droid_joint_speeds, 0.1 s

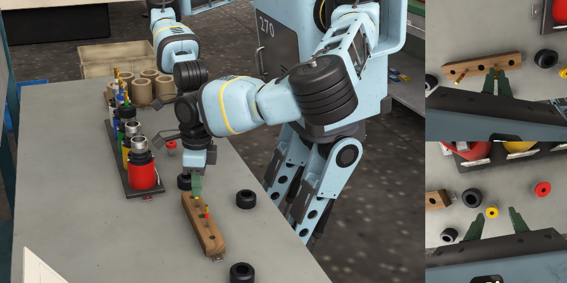R joints 91 0 -108 92 -101 73 -89, 350 66 79, 1 0 -100, 8 -100 1, 54. L joints 91 53 -107 112 -106 69 -140, 390 261 79, 1 0 -100, -39 -92 0, 9. Torso joints 505. Base. Camera 650 1184 727, -27 -84 -48, -95 31 0

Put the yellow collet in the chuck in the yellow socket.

[0.00, -0.07, -0.02, 0.02, 0.00, -0.01, -0.27, 0.51, 0.00, 0.00, 0.00, 0.00, 0.00, 0.00, 0.00, 1.00, 0.000, 0.000, 0.000, 0.00]
